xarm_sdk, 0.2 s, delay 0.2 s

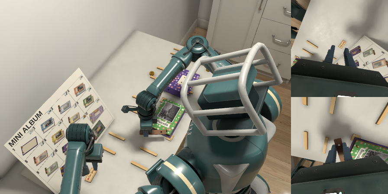R 350 36 63, 0 1 -100, 73 -69 -1, 21. L 328 332 183, -1 0 -100, 73 68 0, 30. Base. Camera -154 524 1149, 46 -44 -77, -70 -71 0
right.set_servo_cartesian([349.8, 36.4, 63.2, -179.6, -0.4, 46.6])
right.set_gripper_position(161)
left.set_servo_cartesian([328.4, 331.8, 183.5, -179.7, -0.4, 133.1])
left.set_gripper_position(230)
base.move(0.0, 0.0, 0.0)

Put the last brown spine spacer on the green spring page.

right.set_servo_cartesian([371.5, -37.2, 61.0, -179.5, 0.0, 26.5])
right.set_gripper_position(0)
left.set_servo_cartesian([328.5, 332.0, 183.5, -179.7, -0.4, 133.1])
base.move(0.0, -0.1, 0.0)
